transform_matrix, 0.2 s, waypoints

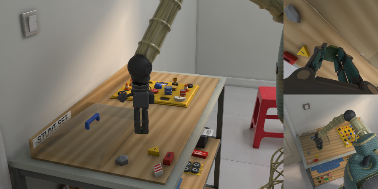R 666 215 875, 1 0 -100, 33 -95 0, 33. Camera 295 1398 1512, 27 -88 -38, -96 -28 -3
matrix: 0.945 0.327 0.009 0.666 0.327 -0.945 0.005 0.215 0.010 -0.002 -1.000 0.875; gripper: 0.033

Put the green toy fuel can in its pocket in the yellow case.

matrix: 0.962 0.273 0.003 0.668 0.273 -0.962 0.002 0.148 0.003 -0.001 -1.000 0.886; gripper: 0.024
